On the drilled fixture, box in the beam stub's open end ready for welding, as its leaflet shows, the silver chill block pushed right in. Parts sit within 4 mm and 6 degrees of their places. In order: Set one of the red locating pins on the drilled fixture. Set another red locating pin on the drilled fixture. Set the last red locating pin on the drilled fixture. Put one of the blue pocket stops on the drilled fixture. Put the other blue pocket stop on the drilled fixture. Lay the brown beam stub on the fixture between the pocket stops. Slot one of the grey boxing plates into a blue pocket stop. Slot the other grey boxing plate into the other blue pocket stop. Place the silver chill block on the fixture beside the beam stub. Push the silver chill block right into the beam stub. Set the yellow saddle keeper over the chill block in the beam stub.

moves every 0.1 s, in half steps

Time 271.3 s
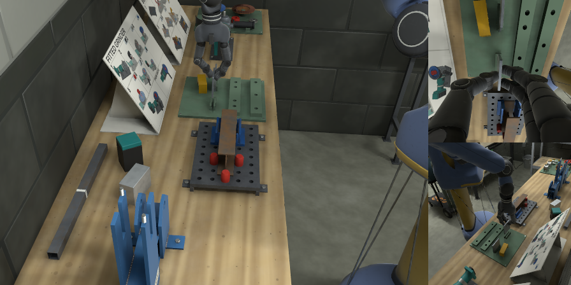C537 R499681587506600499600494494000t500489676i515510678m485511678e581536623

R505402462
R507418434
R510448410
R512476394e465498482
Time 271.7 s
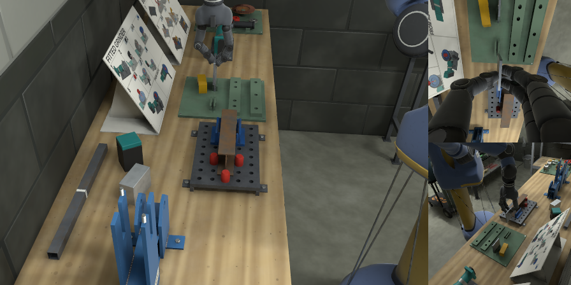C537 R500664575506600500600494494000t500489676i515510678m485511678e584528619

R513490390e455506482
R511494388e449512482
R513498388e445514481
R515500391498498502500e444514477
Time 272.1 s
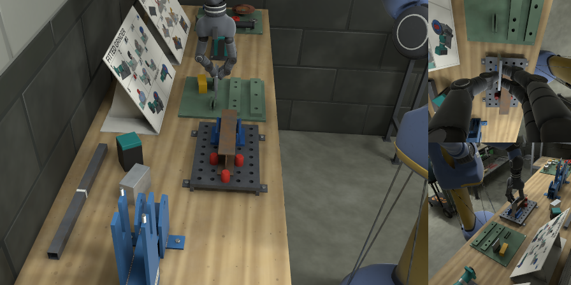C537 R502664551506600500600494494000t500489676i515510678m485511678e574529614

R513506407e448514478
R510514428
R505524460
R503534486
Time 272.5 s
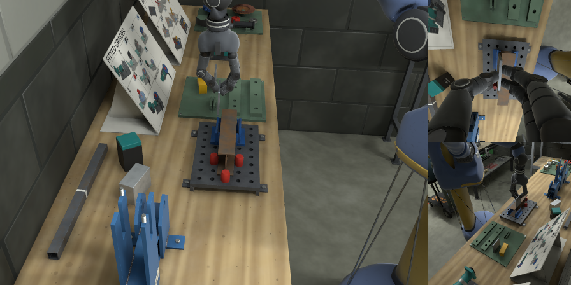C537 R503667536506600500600495495000t500489676i515510678m485511678e564531609

R502536498
R504534501
R504526499
R502516498
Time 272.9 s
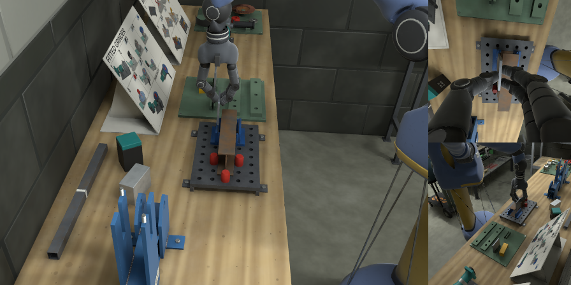C537 R503676535506600499600494495000t500489676i515510678m485511678e560536610

R502506498
hold
hold
hold
hold
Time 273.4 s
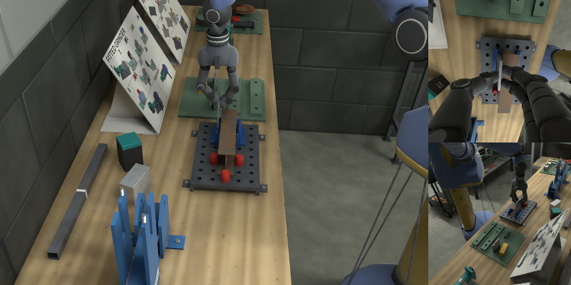C537 R503677535506600499600494495000t500489676i515510678m485511678e559537610

hold
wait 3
R506498499500502498500
R510504500498502498500
R510508500498502498500
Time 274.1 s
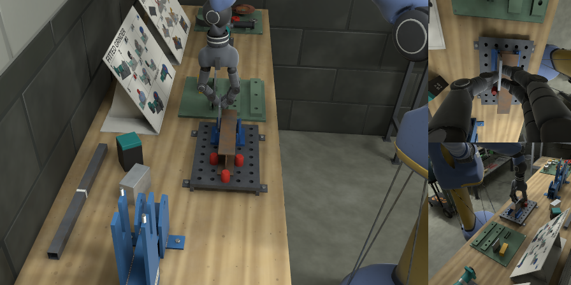C537 R504678535507600499600493494000t500489676i515510678m485511678e559537611

R508508502
R504510501
R502510498
R502512498
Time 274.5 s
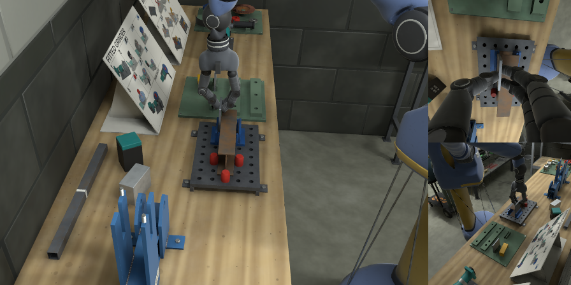C537 R504681536507600499600493494000t500489676i515510678m485511678e557539611

R504512499500500498500
R504514499
R504514499
R504514499
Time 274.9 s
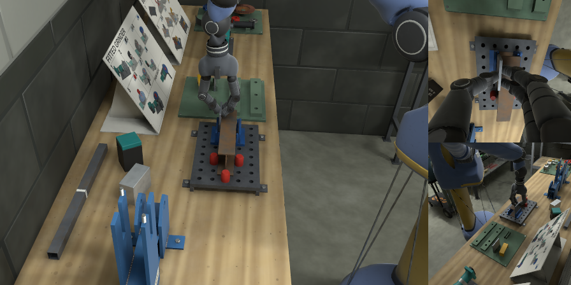C537 R505685536508600499599492494000t500489676i515510678m485510678e555542611

R504512499
R504506499
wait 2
Rt500519491i500484493m500485493
Rt500507497i500495498m500495498
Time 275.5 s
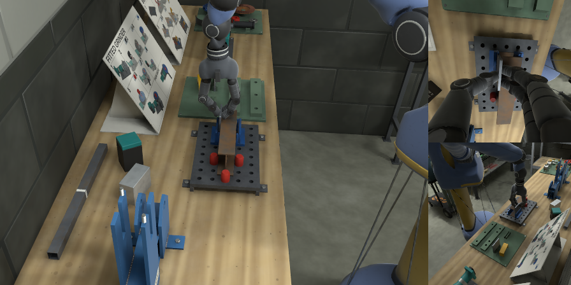C537 R505687536508600499599492494000t500489676i515510678m485510678e554543611

R504494499t500499500i500501500m500501500
Rt500498500i500502500m500502500
R502494498t500497500i500503500m500503500
R502490500t500497500i500504500m500504500
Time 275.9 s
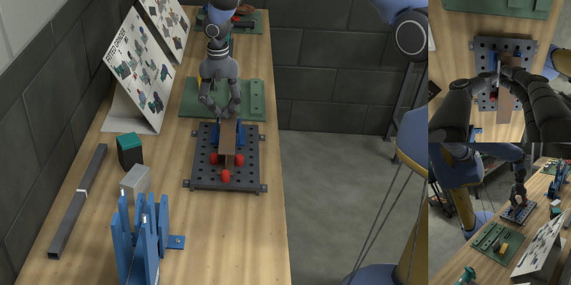C537 R505686535508600499599492494004t500486677i515512678m485512678e554543611

R501474504t500489500i500512500m500512500
R502460517t500488500i500513500m500513500e529478507
R499466551t500490500e545478518
R497480584e555486529
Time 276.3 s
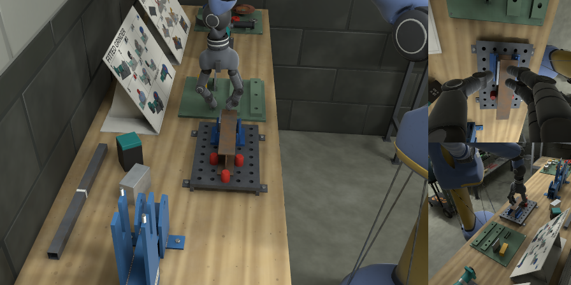C537 R505681541508600499599492494028t500474677i515525678m485525678e561538613

R496492606e558488532
R495496610
R495496610
R495496612
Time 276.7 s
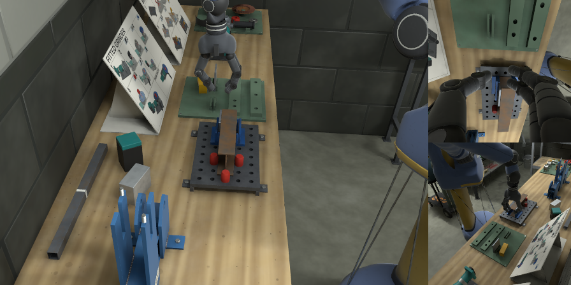C537 R503680564508600498599492494032t500472677i515527678m485526678e574535619

R495496610503500503500
R495496610
R497496610
R497498610502498500500
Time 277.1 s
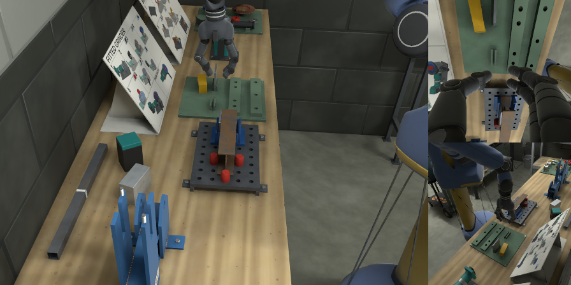C537 R502680588507600498600493494032t500472677i515527678m485526678e583532621

R495498610
R496498608
R495504601503500503500
R498512590
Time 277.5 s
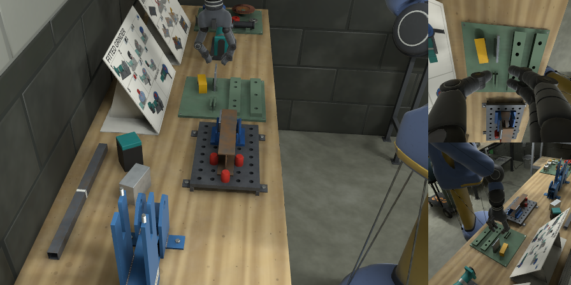C537 R501681611507600499600493495032t500472677i515527678m485527678e587531622

R500522564
R500526535
R501520513
R502512502
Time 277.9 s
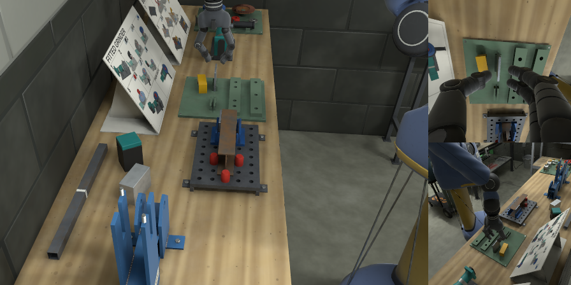C537 R501686621507600499600493495032t500472677i515527678m485527678e586534624

R503506497
R503506497
R502508498
R502508500
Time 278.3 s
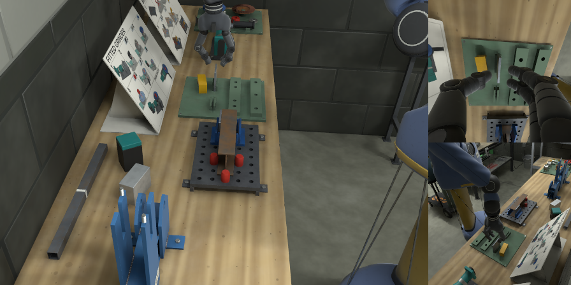C537 R501688620506600500600494494032t500472677i515527678m485527678e585535624

R502504500
hold
hold
R503512497t500505500i500495500m500496500
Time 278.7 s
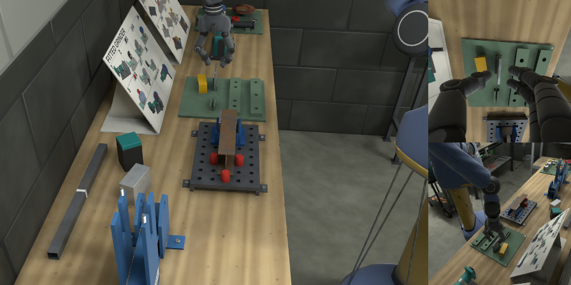C537 R501689621506600500600494494032t500472677i515527678m485527678e585535625

R503526497i500494500m500495500
R502532498t500505500m500495500
R502526500t500505500i500494500m500495500
R504514499500500502500t500505500i500494500m500495500
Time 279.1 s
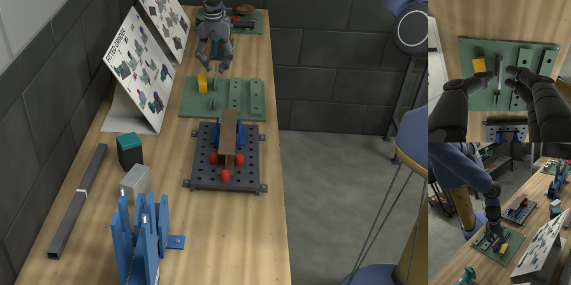C537 R501696620507600500600493494020t500478677i515521678m485521678e582539626

Rt500505500i500494500m500495500
Rt500505500i500494500m500495500
Rt500505500i500494500m500495500
Rt500505500i500494500m500495500
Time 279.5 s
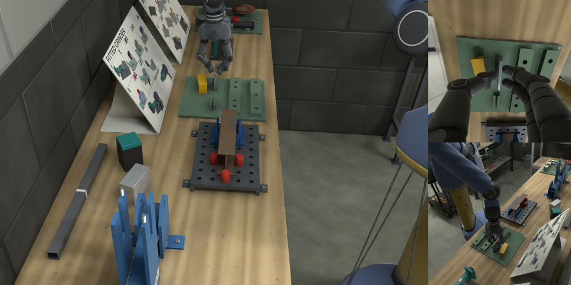C537 R501696620506600499600494494008t500484677i515513679m485516678e583539626

Rt500505500i500494500m500495500
Rt500501500i500499500m500495500
Ri500499499m500495500
R502498498t500506497i500493497m500496498
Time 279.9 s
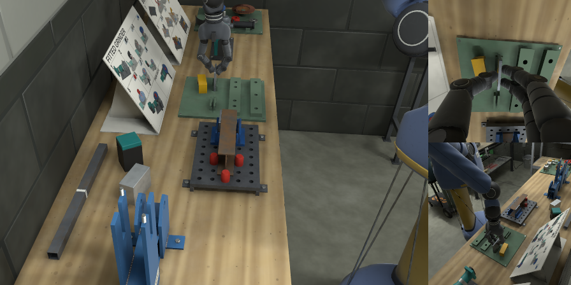C537 R501696620506600499600494494003t500486677i515512679m485511679e583539626

Rt500517492i500486494m500490495
Rt500526487i500479491m500483491
Rt500528485i500478489m500481490
Rt500526486
hold
R502492500
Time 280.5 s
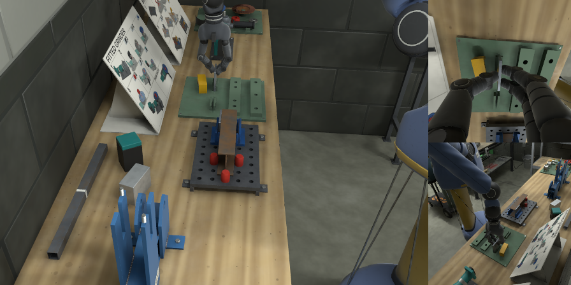C537 R501696620506600500600494494000t500488676i515510678m485510678e583539626

R502476500i500478490
R502458498
R502442498
R502432498
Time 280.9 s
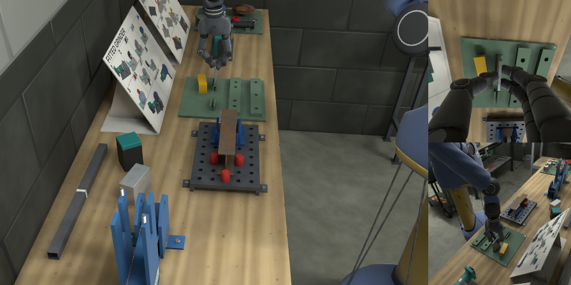C537 R501689620506600500600494494000t500488676i515510678m485510678e585535625

R503416495
R505402489
R510404463
R517416436
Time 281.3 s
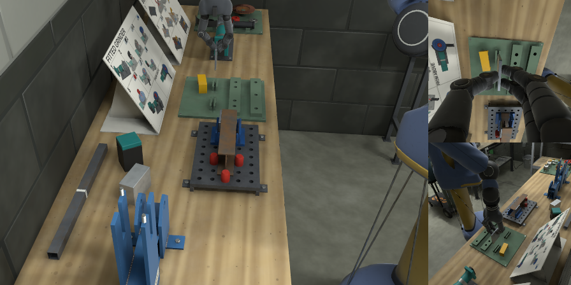C537 R502671617505600500600495494000t500488676i515510678m485510678e593525620

R522444415
R525470399
R525490391
R525496391
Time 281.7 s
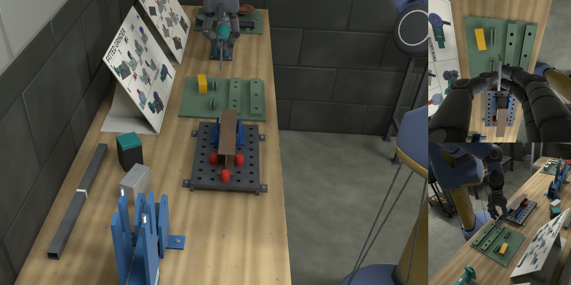C537 R506664596505600500600495495000t500488676i515510678m485510678e596520617

R525498391
R527496389e475506494
R527496389e471504493
R527496389e466508494
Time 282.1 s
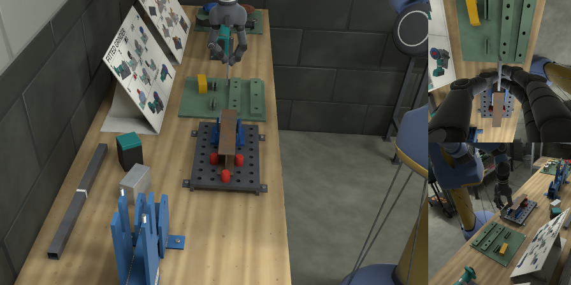C537 R511664573506600501600494494000t500488676i515510678m485510678e592520615

R525496391e463512493
R525498391e457512490
R527498391e452512485
R526500395e449512482
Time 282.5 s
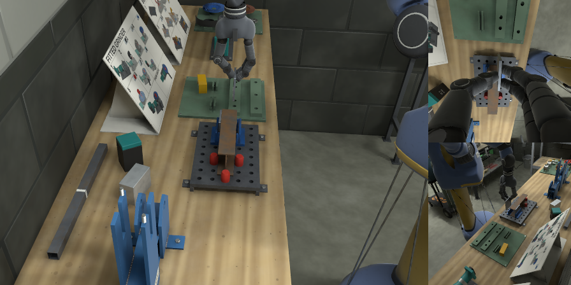C537 R516664549506600501600494495000t500488676i515510678m485510678e583521611

R522506411e450514485
R518514432e453516489
R510524463e461522499
R505534489e470528507
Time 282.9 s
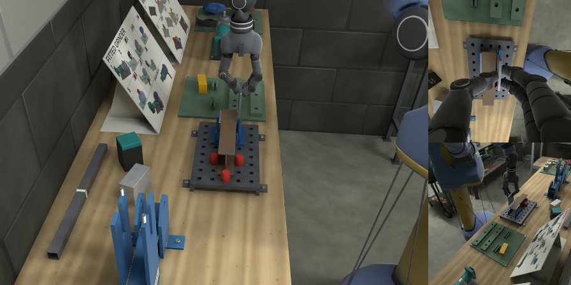C537 R519668535506600501600494495000t500488676i515510678m485510678e572523608

R502536498e475530511
R502534498e475528509
R502524498e480522506
R502516498e487516505
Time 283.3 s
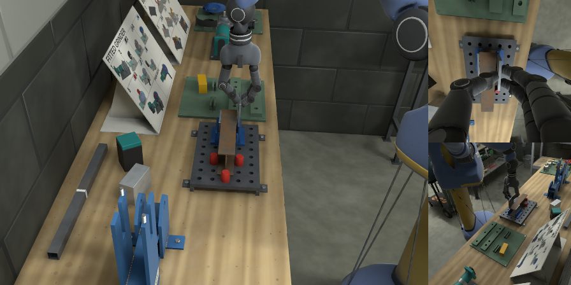C537 R519676535506600500600494495000t500488676i515510678m485510678e567528609

hold
hold
R502496500
hold
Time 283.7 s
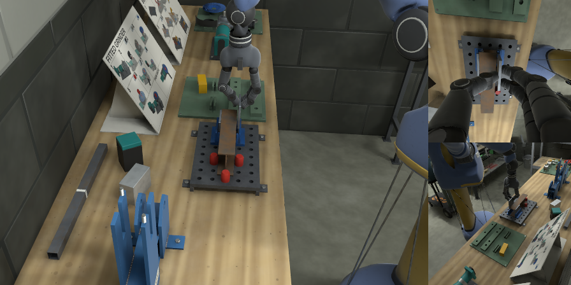C537 R519677535506600500600494495000t500488676i515510678m485510678e567529609

hold
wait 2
R504496499
hold
hold
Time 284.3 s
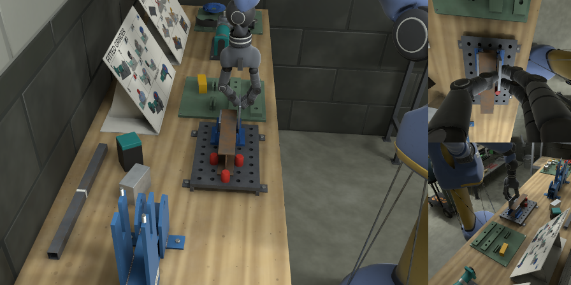C537 R519677535506600500600494495000t500488676i515510678m485510678e566529609

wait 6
R500502500500502500500
R498506502
R498510502500502500500
R500510500
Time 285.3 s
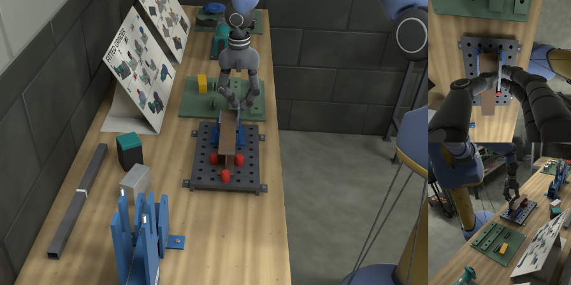C537 R518679535506600500600494493000t500488676i515510678m485510678e565530609

R502508498
R502508498
R502510498500500498500
R500512500501500494500
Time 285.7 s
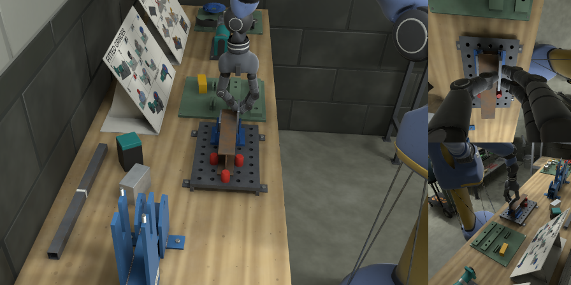C537 R518682535507600500600493493000t500488676i515510678m485510678e563532609

R500514500499500494500
R500514500499500494500
R500512500499500494500
R500510498
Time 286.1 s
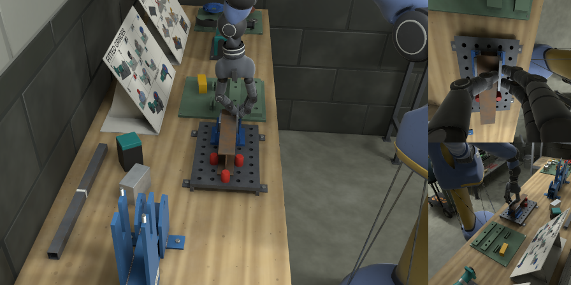C537 R517686535512599499599488493000t500488676i515510678m485510678e558535608

R500506498500500498500
hold
hold
Rt500519491i500483492m500484493
R502498498t500507497i500494498m500495498
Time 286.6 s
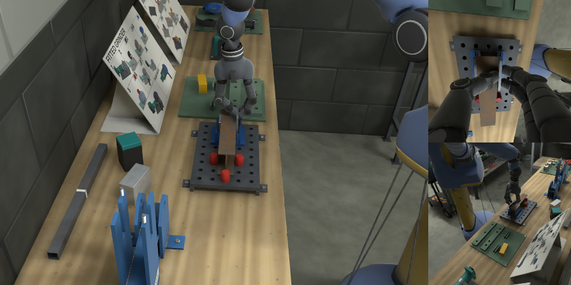C537 R517686535513599500599487493000t500489676i515510679m485511678e557536608

Rt500499500i500501500m500501500
R502496498t500498500i500502500m500502500
Rt500496500i500502500m500502500
R502492498t500495500i500503499m500503499
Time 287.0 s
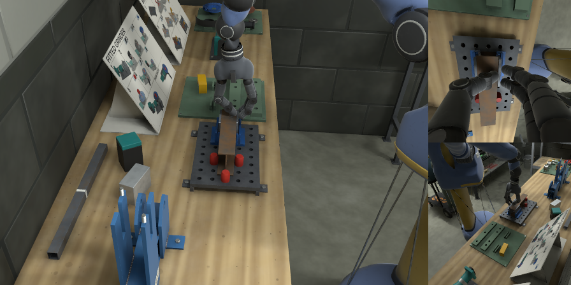C537 R517686535513599500599487493004t500487676i515513679m485513678e557536608

R502482500t500487500i500513499m500511500
R500472500500500502500t500480500i500520499m500519500
R496474499501500506500t500475501i500524500m500525501
R492482498500498508500t500477500i500524500m500524500
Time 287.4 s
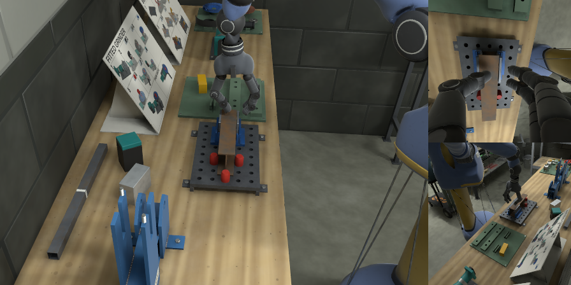C537 R516682535511599500599489493040t500467676i515530678m485530678e560533608

R490490500500498508500t500485500
R490492500500500508500t500492500e506496501
R490492500500500508500
R492490500500498508500
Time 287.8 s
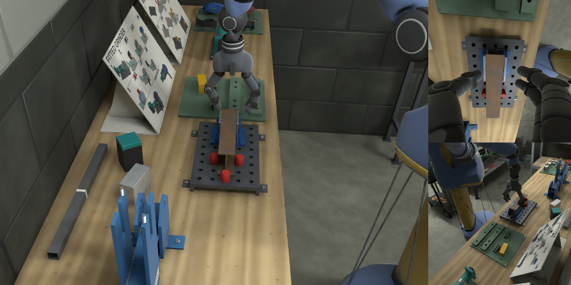C537 R513681535505600500600495494071t500453677i515546678m485546678e562532608

R492490500500498508500
R492490500500500508500
R496494501501500506500
R500496500
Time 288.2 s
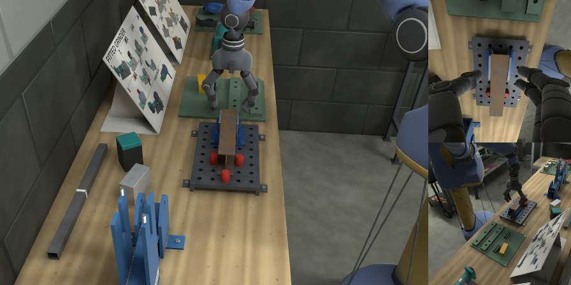C537 R511680535500600500600500495071t500452677i515546678m485546678e564531609

hold
hold
R487498485500502500500
R466498468500506500500
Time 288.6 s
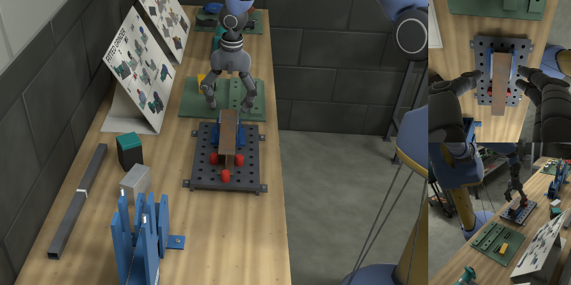C537 R509680533500600500600500494072t500452677i515546678m485546678e562531608

R446498449500510500500
R435498436500510500500e434506446
R430496431500512502500e433502435
R426494430500512502500e435504434
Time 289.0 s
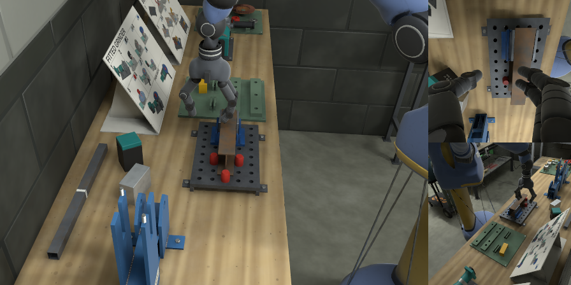C537 R494680520500600501599500485072t500452677i515546678m485546678e548532596

R426494430498512502500e439506433
R422496429498512502500
R420496426500512502500
R420496426500512502500
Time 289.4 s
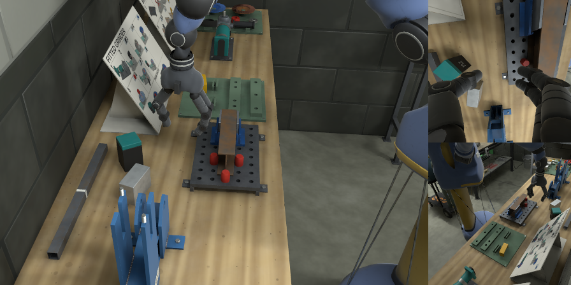C537 R476680505501600501597499477072t500452677i515546678m485546678e535531578

R422496427498512502500
R422496427497512503500
R422500429499514504500e444540440
R424508429500514502500e443550444
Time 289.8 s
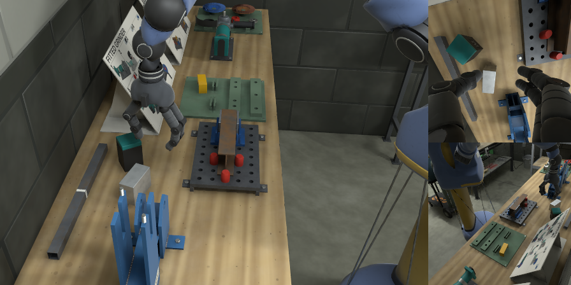C537 R459680489501600501595500467072t500452677i515546678m485546678e524535562

R435528442498510502500
R451544454499508504500
R473546473
R490536490
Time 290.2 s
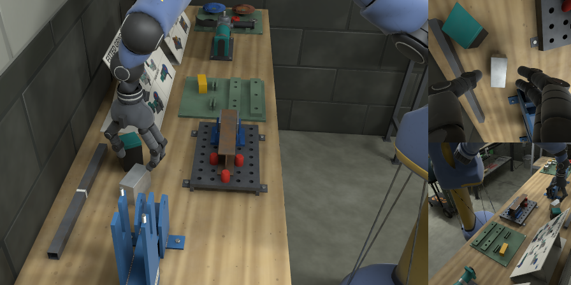C537 R449690481500600501593500463072t500452677i515546678m485546678e514543550

R500520498498500502500
R504512501
R504508501
R502508498
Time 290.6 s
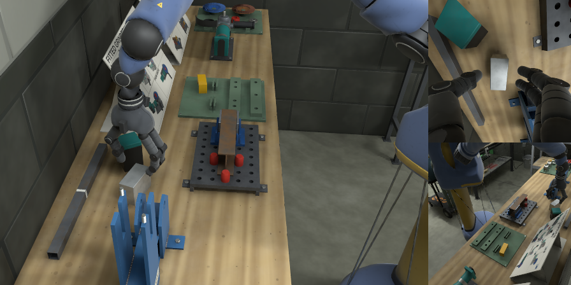C537 R449693481500600500593500463072t500452677i515546678m485546678e513545550

R502508498
R502508498
hold
hold
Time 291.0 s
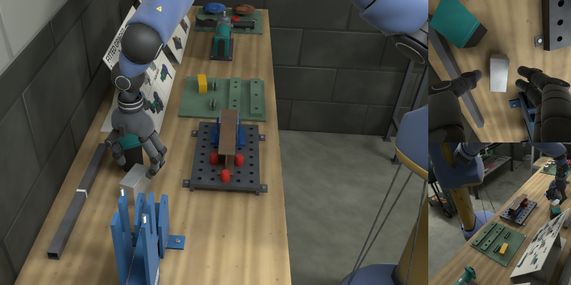C537 R449695481500600500593500463072t500452677i515546678m485546678e512546549

R504496501
hold
hold
hold
R498510498t500505500i500495500m500495500
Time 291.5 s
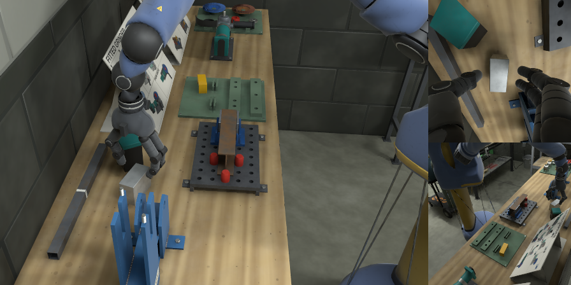C537 R449695481500600500593500463072t500452677i515546678m485546678e512546550

R497524495500498500500
R498530498t500505500i500495500m500495500
R500528498t500505500i500495500m500495500
R502524500t500505500i500495500m500495500
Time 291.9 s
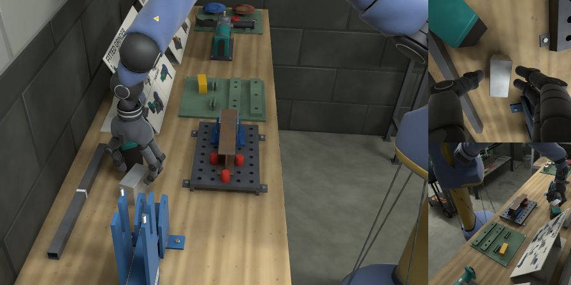C537 R448702480500600500593500464061t500458677i515541678m485541678e510550548

R504522501t500505500i500495500m500495500
R504512501500500502500t500505500i500495500m500495500
R502502498t500505500i500495500m500495500
Rt500505500i500495500m500495500
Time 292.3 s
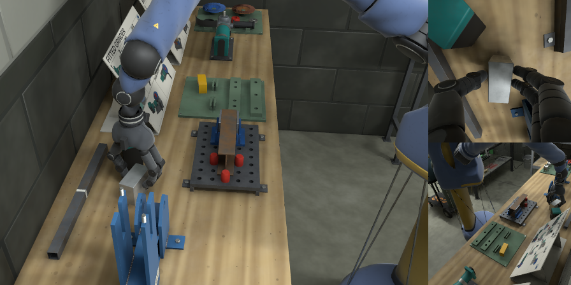C537 R449705480500600500593500464049t500464677i515535678m485535678e509551547

Rt500505500i500495500m500495500
Rt500505500i500495500m500495500
R502496500t500505500i500499500m500499500
Rt500509497i500493498m500493498
Rt500519493i500485495m500485495
